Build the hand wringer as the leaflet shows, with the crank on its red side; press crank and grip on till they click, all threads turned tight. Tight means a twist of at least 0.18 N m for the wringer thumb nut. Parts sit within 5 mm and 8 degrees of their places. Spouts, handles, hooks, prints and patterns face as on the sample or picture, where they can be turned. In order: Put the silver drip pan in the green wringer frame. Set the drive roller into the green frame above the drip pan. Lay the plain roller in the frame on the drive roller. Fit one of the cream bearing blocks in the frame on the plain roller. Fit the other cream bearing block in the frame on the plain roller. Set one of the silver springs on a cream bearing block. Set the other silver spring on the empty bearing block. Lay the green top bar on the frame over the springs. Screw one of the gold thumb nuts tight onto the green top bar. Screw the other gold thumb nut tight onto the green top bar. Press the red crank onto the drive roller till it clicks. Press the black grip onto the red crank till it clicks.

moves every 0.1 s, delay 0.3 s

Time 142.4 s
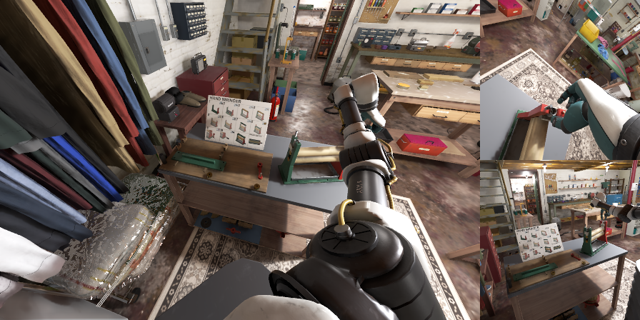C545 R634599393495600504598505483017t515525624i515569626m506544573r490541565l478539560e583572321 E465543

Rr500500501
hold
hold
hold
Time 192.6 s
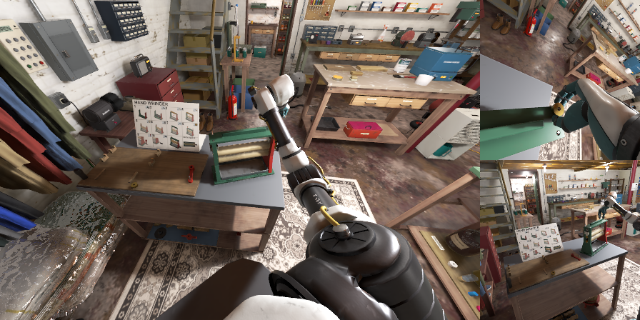C545 R539599407499600500537501593023t512528624i524565625m506566625r490542557l478542551e551598322 E465543

hold
hold
Rt501503500i499497500m499496499
Rt498500500i500499500m500499500
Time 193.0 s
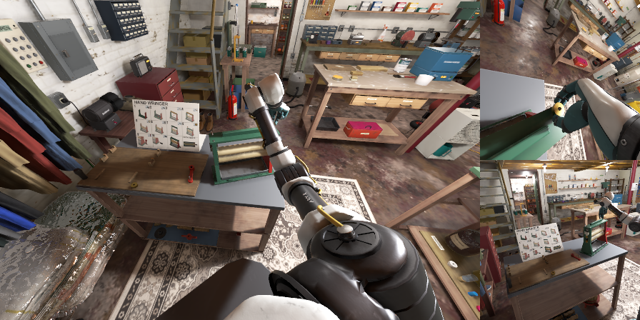C545 R539599407500600500557500582023t513528624i524565625m507567626r490543556l478542551e544598323 E465543

Rt498497500i500502500m500502500
Rt499495500i500504500m500504500
Rt500494500i499507499m500505499r500499502l500499501
Rt501496500i499507499r500500504l500500503
Ri499504500m500501500r500499504l500499503
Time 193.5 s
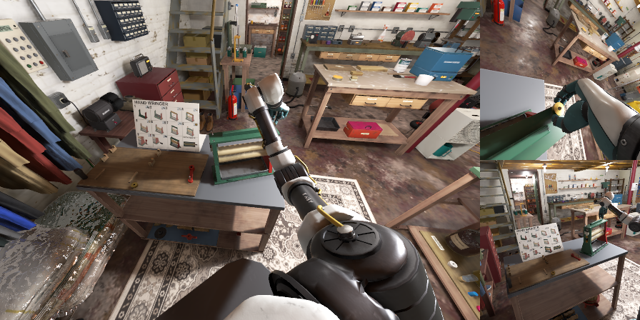C545 R539599407500600500557500582027t513527624i525567626m507570626r490543556l478542551e544598324 E465543

Rt501499501r500497504l501498506
R500500499500490500500i500499501m500499500r500497504
R500499499500474500500t501499500i500499500r500498504l500500503
R501499499501461500500r500500502l500500502
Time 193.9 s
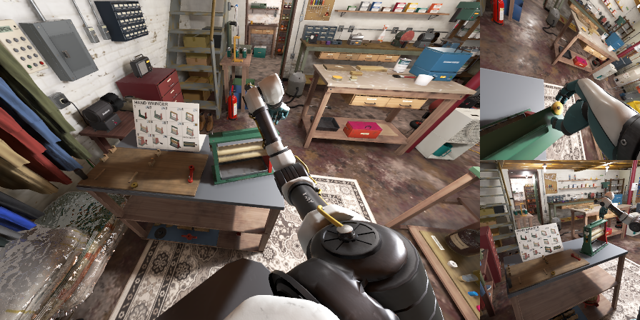C545 R539599407500600500557500582037t514522624i524574625m507573626r490542560l478541554e543598324 E465543

R501499498501455500500r500500502
R500500498500454500500
R499500498500454500500r500500502
R498499498501460499500r500501501
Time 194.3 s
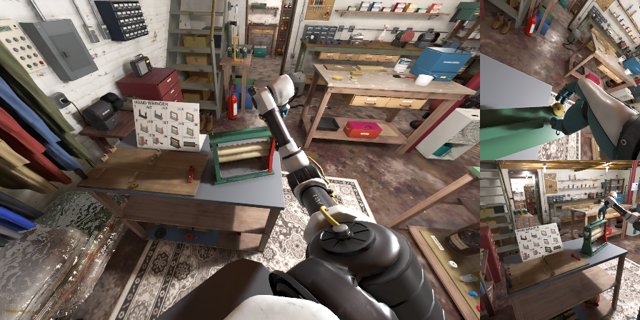C545 R540599407501600500523500597037t515521624i523573625m507573626r490540564l478539559e554598322 E465543

R497499498502470495500
R497500498503479492500
R497501498504484491500
R498500497505485491500
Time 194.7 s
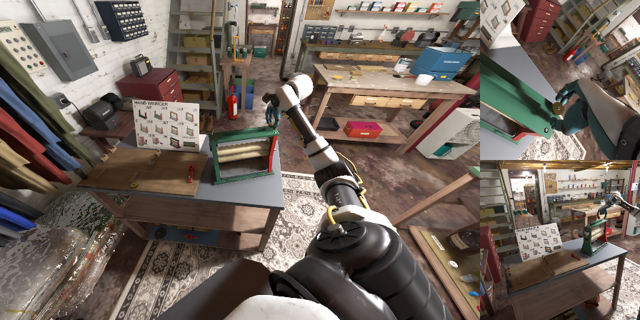C545 R539598407503600501466500594037t515521624i523573625m507573626r490540566l478539559e572591319 E465543

R498500497506484491500
R499501497507484492500
R499501497507484492500
R499501497505488494500
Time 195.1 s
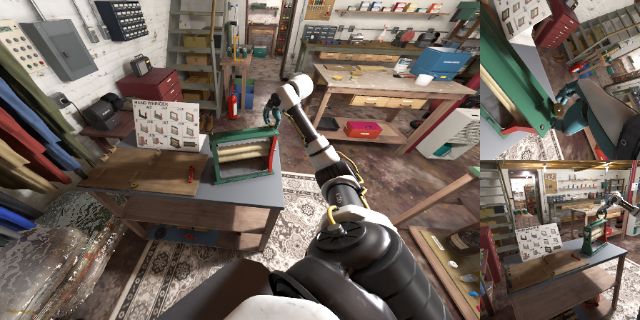C545 R539598407514599509445501584037t515521624i523573625m507573626r490540566l478539559e573590319 E465543

R499501497503493497500
R499501498501498499500
hold
hold
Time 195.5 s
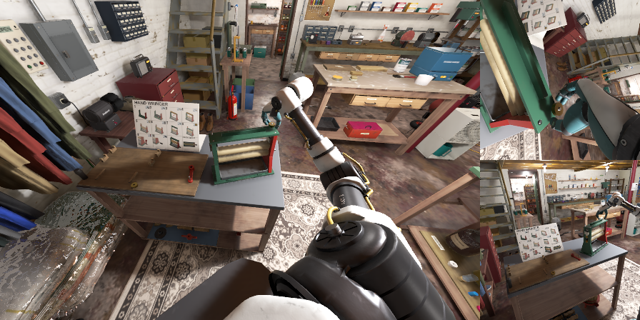C545 R539599407521596520431500572037t515521624i523573625m507573626r490540566l478539559e576590318 E465543

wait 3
R500500499
hold
hold
R500500499
hold
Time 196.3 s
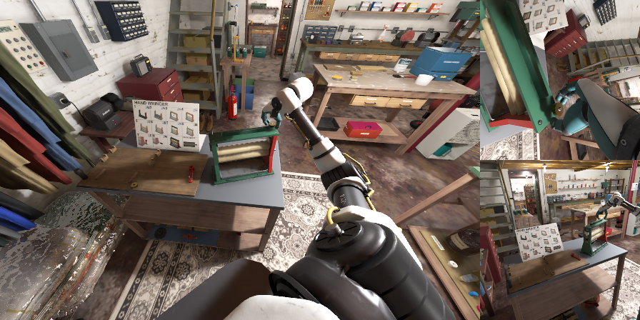C545 R539599407521596520430500571037t515521624i523573625m507573626r490540566l478539559e577589317 E465543

hold
R500500499t500511500i500488500m500489500
hold
R500500499t500503500i500498499m499497499
Rt502515495i499493497m499494496r500500498l501500499
Rt504532487i498485494m499486493r500500497l501500497
Rt505541480i497479492m499481491r500500497
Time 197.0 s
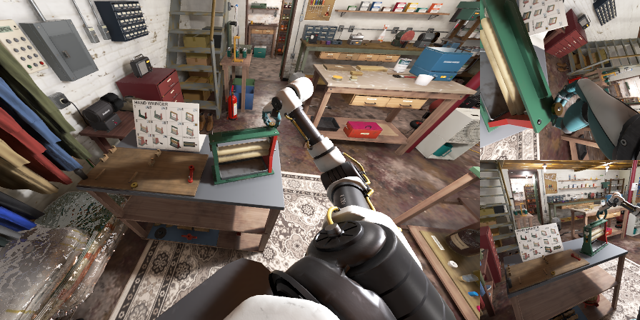C545 R539599407521596520430500571024t515527624i524566626m507566626r490540566l478539559e577589317 E465543

Rt505539481r500500497l501500497
R499499499501501500500t505540480i496477492m499480491r500500497
R499499500501508500500t505536483i497479493m500482492r500500497l500501498
R499499500500516500500t506540480i497477492m501480491r500500497l500500498
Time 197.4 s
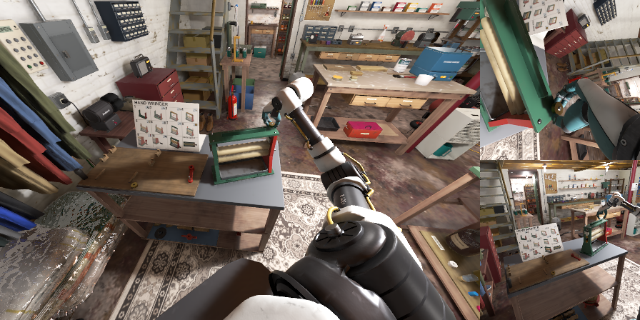C545 R539599407521596520430500571021t515530623i524566625m506565624r490540564l479539557e577589317 E465543

R499499500500521500500l500500498
R499499500500522500500i495479492m499480491r500501497l500501498
R499499500500522499500t508538482i495482493m496482492l500501498
R499499499500522499500t509535485i496484494m496484493
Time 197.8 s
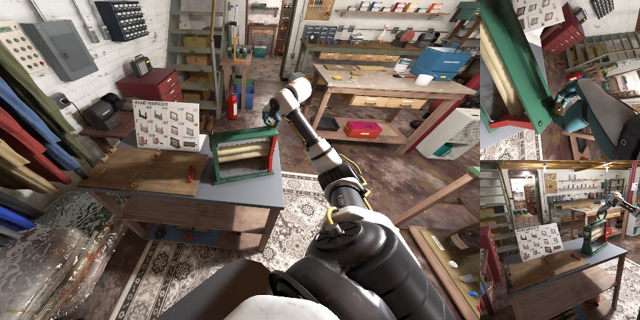C545 R539599408523596518437500578020t513529624i525565625m507564625r490540560l479540554e574592318 E465543

R500499500500522499500t510532487i497485495m497485494r499501499l500501499
R500499500500522499500t511531488i497486496m499486494
R500499500500522499500t512529489i497487496r500501499l500501499
R500499500500521499500t513528489i497488496m500488495r500502499
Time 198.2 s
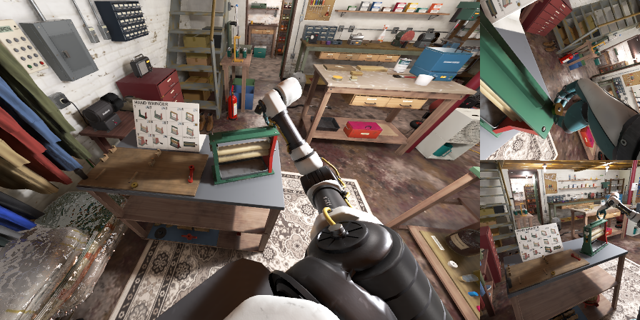C545 R539599408526596512459500591020t510529624i524564625m507565625r490541557l479541552e562597320 E465543

R500498499500514499500t514527490i497489496m500489496
Rm500490496
Rt515528489m500489495
Rt516529489i497488496
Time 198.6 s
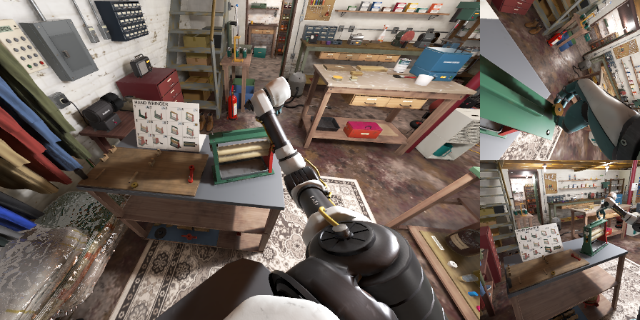C545 R539599408529596503490500600020t508528624i524563625m506563624r490542556l478542551e550600322 E465543

Rt516530488i497487496m499488495
Rt516532486i497486495m499487494
Rt516532486m499487495
Rt509517496i498493498m500493498
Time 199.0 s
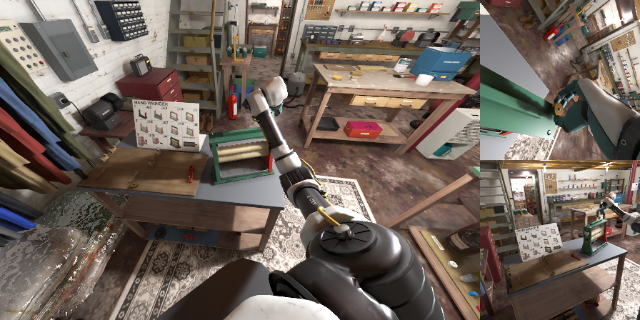C545 R539599407529596501494500600020t509529624i524563625m506564624r490543556l478542551e548600322 E465543

Rt500499500i500500501m501500500
Rt500498500i500502500m500502500
R500499498t501496500i500504500m500504500
R500500498500501500500t503492500i500509500m500509500r500499502l500499501
Rt505493500i499509500m500507500r500496504l501497503
Rt504496500i499504500m500504500r500499505l500499504
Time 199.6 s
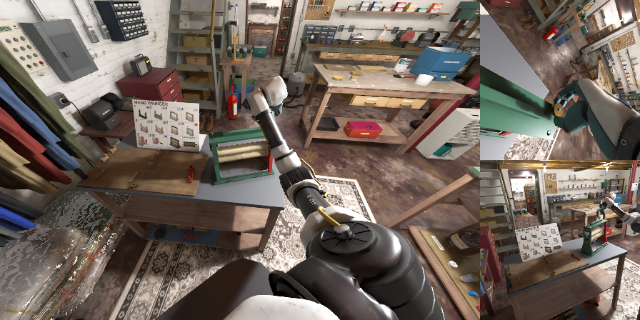C545 R539599408529596501495500600023t508527624i525564625m507565625r490543556l478542551e548600322 E465543

Rt503500500r500499503l500499503
R500500498500496500500r500501504l501500505
R500500497500488500500t501501500
R500500497500481500500r500501503l501500504
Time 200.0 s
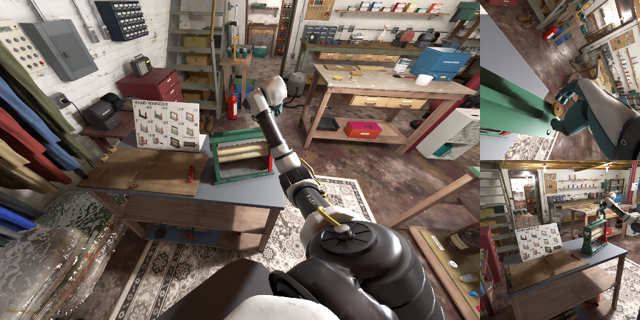C545 R539599408529596501496500600039t513519624i524574625m506573625r490540559l478540553e548599322 E465543

R500500497500479500500r500500502l500500502
R500500497500479500500
R500500497500479500500r500499501
R500500498501479501500r500499501
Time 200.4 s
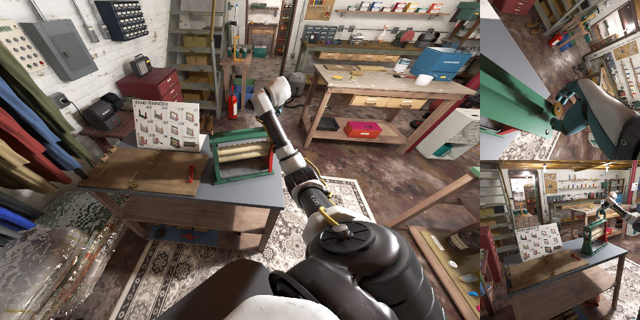C545 R539599408529596505482500598038t514520624i524573625m506573625r490541564l479539558e554599321 E465543

R500499498500479501500
R500500497500479501500
R500500497500478500500
R501501498500483500500
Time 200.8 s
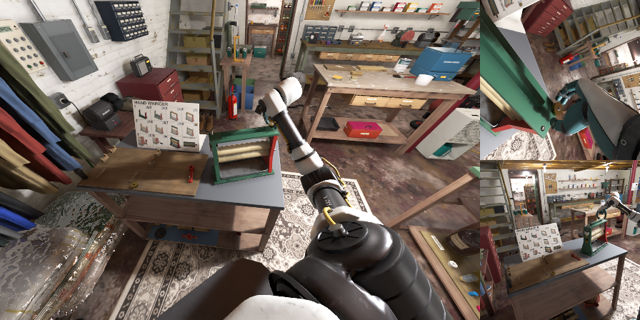C545 R539599407527595513454500589038t514520624i524573625m506573625r490541565l479539559e566596319 E465543

R500500499500491501500
hold
hold
hold
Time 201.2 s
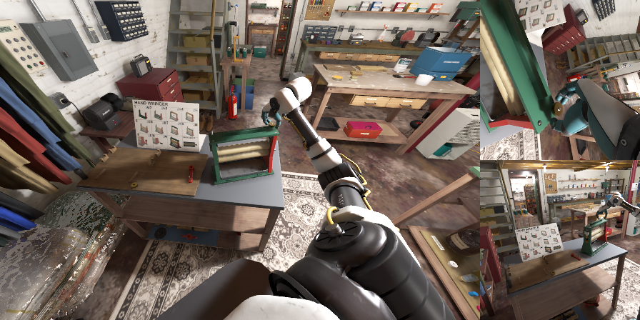C545 R539599407522595520432501573038t514520624i524573625m506573625r490540566l479539559e576590318 E465543

hold
Rt501511500i500489500m500489500
hold
Rt501505500i500496500m500496500
Rt501511497i499496498m500497498r500500499l500500499
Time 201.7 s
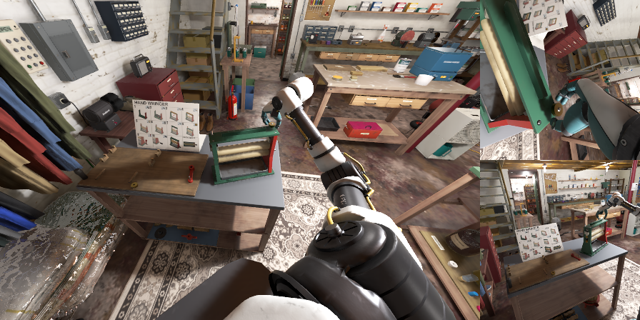C545 R539599407520596520430500571038t514520624i524573625m506573625r490540566l479539559e577589317 E465543

Rt503528490i498488495m499489494r500500497l500500497
Rt505541480i497480492m499481490l501500497
Ri497480492r500500497
R499499499501501499500t505541480i497477492m499480491r500500497l501501498
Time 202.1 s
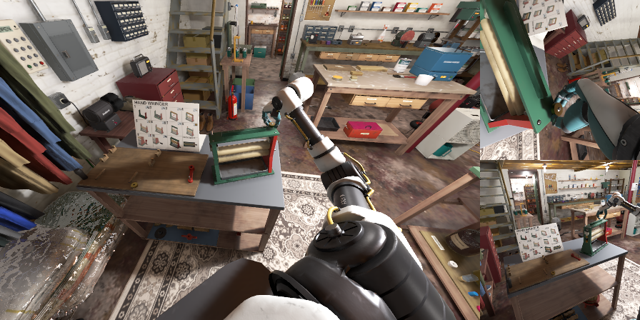C545 R539599407521596520430500571023t515527624i524566625m506566625r490540565l478539559e577589317 E465543

R498499499501507499500t504540480l500500498
R498499500500513500500r500500497l500500498
R498500500500517500500l500500498
R499500500500519500500i496480492m500482491r500501497l500501498
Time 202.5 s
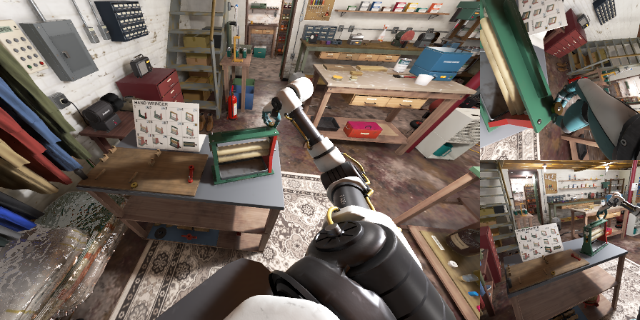C545 R539599407521596520430500572020t516529624i524566625m506565624r490540562l479540556e577589317 E465543

R499499500501519500500t507539482i496481493m500483492l500501498
R500499500501519499500t508536483i497483493m500484492l500501498
R501499501500519499500t510535484i498485494m501484493r499501498
R501499501500519499500t511533486i497487495m500485494l500501499
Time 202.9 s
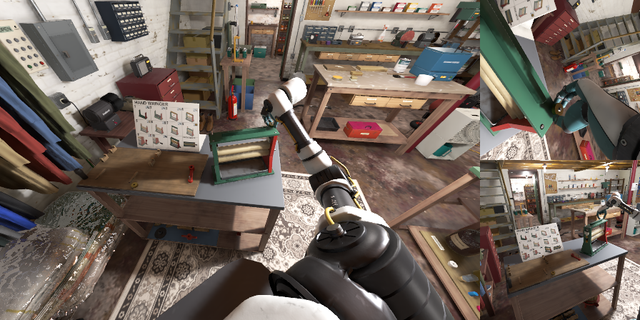C545 R539599407525596515449500586020t511529624i524563625m505564624r490541558l479540553e570594319 E465543

R501499500500520499500t512532487i497488496m500486494r500501499
R501499500500518499500t514532487i497489496r500502499
R502498499500513499500
Rt517532488i497490497
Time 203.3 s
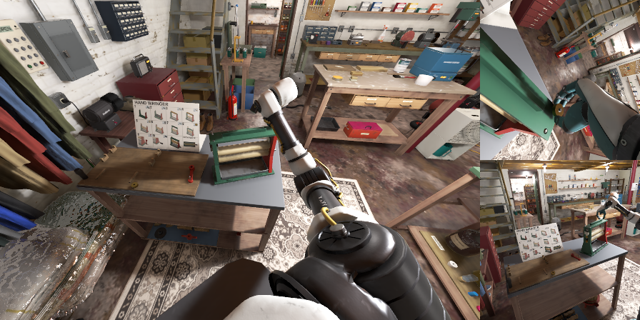C545 R539599408528596508471500596019t507528623i524561624m506564624r490542556l478542551e560598320 E465543

hold
Rt518532488
Rt519531488m498486495
hold
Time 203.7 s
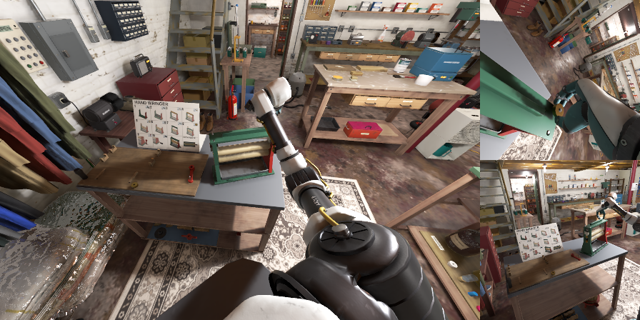C545 R539599407529596505484500599019t507528623i525561624m507564624r490543556l478542551e553600321 E465543

Rt519529489i497490497m498487495
Rt510515496i498495498m499493497
Rt499500500i500499500m501500500
R502499499t498498500i500502500m501502500
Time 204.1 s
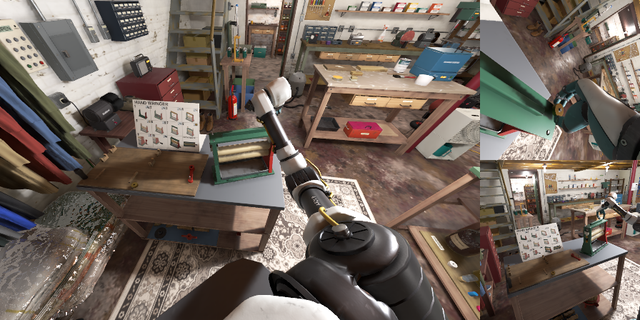C545 R539599407529596505484500599020t509528624i525562624m507565625r490543556l478542551e553600321 E465543

Rt499496500i500504500m501503500
Rt502491500i500510501m500509500r500499502l500499501
Rt505493500i500511500m499508500r500496504l500500503
Rt506497500i499507500m499503500r500499505l500499503
Ri499501500r500499503l501498506
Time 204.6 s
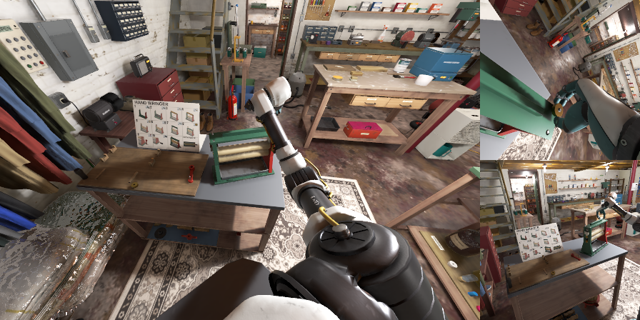C545 R539599408529596505485500599025t507525624i525565625m507567625r490543556l478542551e552599321 E465543

Rt503501500r500501504
Rr500500504l500500503
Ri499500500l500500502
Rr500500502
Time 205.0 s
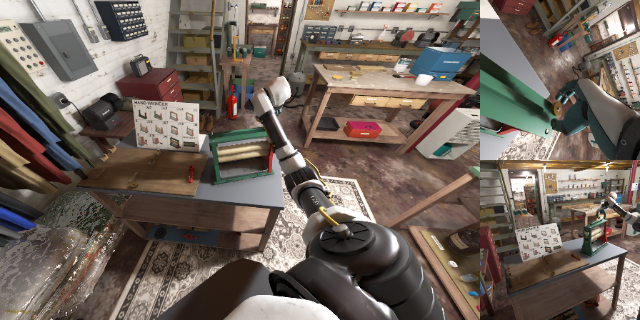C545 R539599408529596504485500599039t513520624i525574625m507573625r490541560l478540555e552599322 E465543

Rt500501500
Rr500499501
Rr500499501
R500500498500499500500
R500500498500493500500
R501500497500486500500
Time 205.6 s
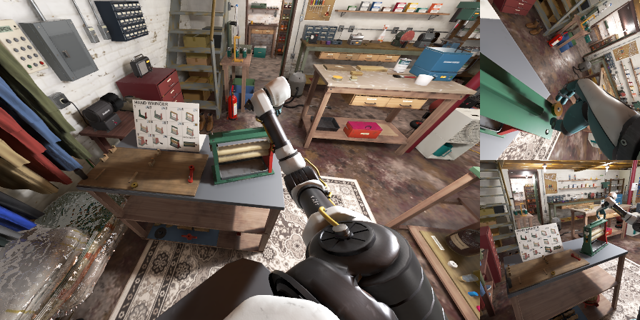C545 R539599408529595504485500599037t515521624i523573625m507573625r490541565l478539559e552599322 E465543

R501499497501482500500
R501500497500481501500
R500500497500481501500
R499500497500481500500
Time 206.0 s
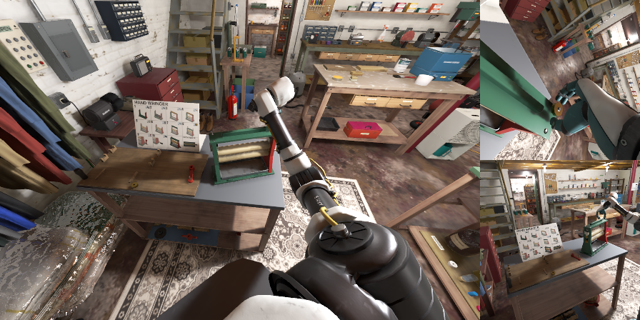C545 R539599407529595508473500596037t515521624i523573625m507573625r490540566l478539559e556599321 E465543

R499500498500481500500
R500500498500482500500
R500500498500488501500
R500500498
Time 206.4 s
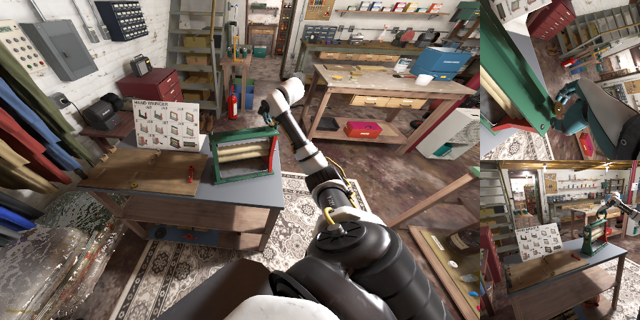C545 R539599407526595515449500586037t515521624i523573625m507573625r490540566l478539559e567595319 E465543

hold
hold
hold
Rt500511500i500489500m500489500
